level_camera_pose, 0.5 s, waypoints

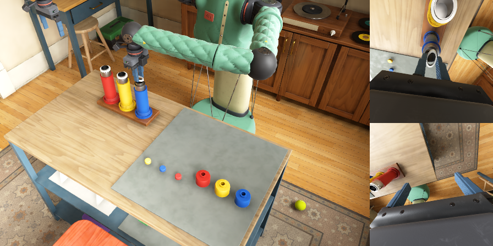R -623 752 1377, 0 100 0, -80 0 60, 110. L -208 843 1126, 0 100 0, 53 0 85, 23. Base. Camera 1080, -1 71 71, 100 1 0
R344688594500600500420500560110 L448711531500600500553500585023 B500500500

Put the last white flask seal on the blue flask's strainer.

L448712531501600499553500585019
